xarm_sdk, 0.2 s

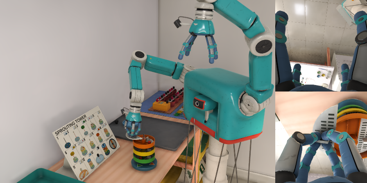R 466 -150 207, 21 10 -97, -92 35 -16, 6, tips 0 -9 122, 10 0 122, 0 10 123, -11 0 122. L 394 335 715, 9 0 -100, 0 -100 0, 126, tips 0 73 123, 73 0 123, 0 -73 123, -73 0 123. Base. Camera 974 1163 916, -37 -88 -31, -92 39 -2
right.set_servo_cartesian([465.7, -149.9, 207.4, -170.7, 9.4, -109.4])
right.set_gripper_position(39)
right.move_thumb(0.0, -9.4, 122.3)
right.move_index(10.1, 0.0, 122.3)
right.move_middle(0.0, 9.9, 122.6)
right.move_ring(-10.8, 0.0, 122.0)
left.set_servo_cartesian([394.1, 334.8, 715.1, -180.0, -5.3, 0.0])
left.set_gripper_position(850)
left.move_thumb(0.0, 72.7, 123.1)
left.move_index(72.8, 0.0, 123.1)
left.move_middle(0.0, -72.8, 123.1)
left.move_ring(-72.8, 0.0, 123.1)
base.move(0.0, 0.0, 0.0)

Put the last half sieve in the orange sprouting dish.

right.set_servo_cartesian([442.9, -127.6, 200.3, -170.0, 9.4, -105.1])
right.set_gripper_position(0)
right.move_thumb(0.0, -0.1, 116.8)
right.move_index(-4.0, 0.0, 113.7)
right.move_middle(0.0, -5.3, 113.2)
right.move_ring(2.6, 0.0, 114.1)
left.set_servo_cartesian([394.1, 334.9, 715.2, -180.0, -5.3, 0.0])
base.move(0.2, 0.0, 0.0)
